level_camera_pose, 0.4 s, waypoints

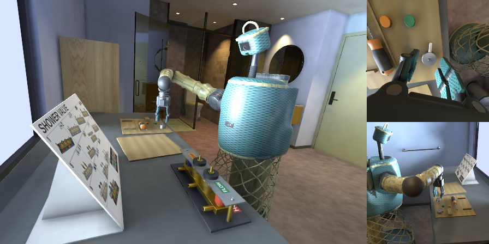R -110 292 1155, 1 100 0, 99 -1 -10, 50. Base. Camera 364, 2 25 97, 100 -9 0
R473573539501600500599499490050 B500500500

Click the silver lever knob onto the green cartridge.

R473582539
